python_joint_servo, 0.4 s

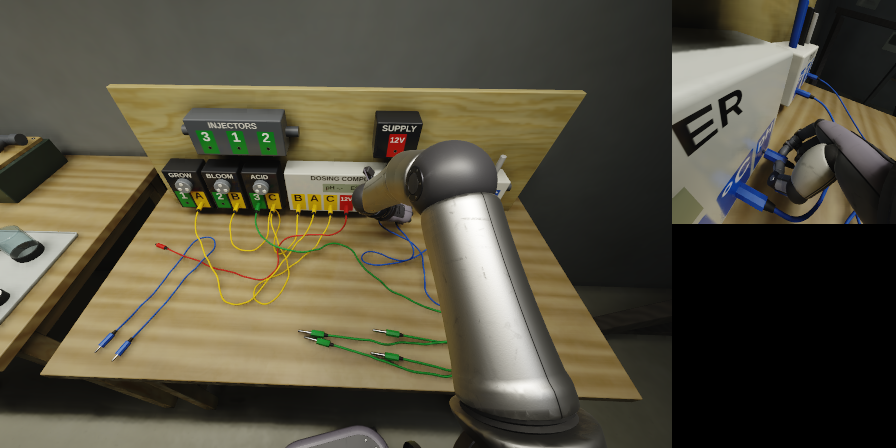R joints 119 6 4 80 104 48 -7, 609 -288 57, 52 -10 -85, -28 -96 -6, 2, tips 13 28 91, 15 47 93, 6 38 52, -8 37 46. Torso joints 711. Base. Head -12 48. Camera 126 -18 602, 66 -14 -74, -21 -98 0
arm.servo_j([2.075, 0.103, 0.074, 1.394, 1.815, 0.836, -0.116])
arm.gripper.move(0.002)
arm.move_thumb(0.013, 0.028, 0.091)
arm.move_index(0.015, 0.047, 0.093)
arm.move_middle(0.006, 0.038, 0.052)
arm.move_ring(-0.008, 0.037, 0.046)
torso.move(0.711)
base.move(0.000, 0.000, 0.000)
head.move(-0.209, 0.836)

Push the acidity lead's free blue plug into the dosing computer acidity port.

arm.servo_j([2.036, 0.115, 0.093, 1.309, 1.832, 0.853, -0.173])
arm.gripper.move(0.000)
arm.move_thumb(0.018, 0.052, 0.074)
arm.move_index(0.021, 0.024, 0.073)
arm.move_middle(0.006, 0.038, 0.053)
arm.move_ring(-0.008, 0.036, 0.047)
